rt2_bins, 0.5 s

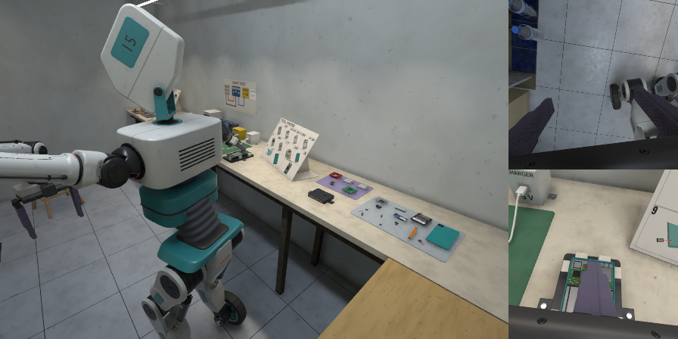R 275 -784 849, -23 -73 -65, -95 30 -1, 0. L 289 328 914, 0 0 -100, 0 -100 0, 128. Base. Camera -624 560 1446, 47 -78 -42, -85 -53 2

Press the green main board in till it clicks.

0 129 129 117 128 128 128 255 128 128 128 128 128 128 0 128 128 128
